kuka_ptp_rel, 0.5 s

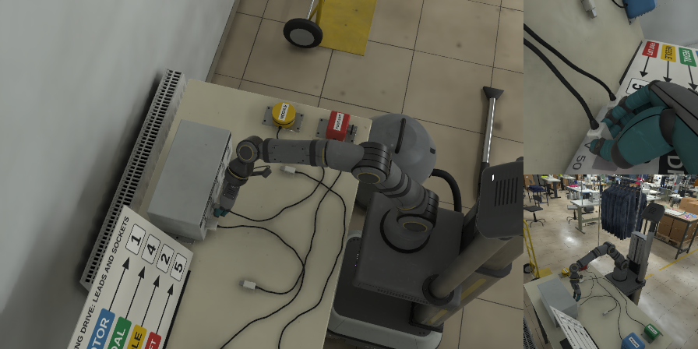R joints 0 31 1 78 45 57 -115, 588 119 57, 37 1 -93, 3 100 2, 11, tips 14 29 104, 17 53 105, 4 53 105. Torso joints 454. Base. Camera 317 716 1633, 11 -42 -90, -97 -26 0

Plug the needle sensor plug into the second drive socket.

PTP_REL {A1 0.17, A2 1.63, A3 -0.11, A4 -2.37, A5 -0.15, A6 0.47, A7 0.57}
GRIP(0.0)
SET_base({forward -0.3, left 0.1, turn_left 0.04})
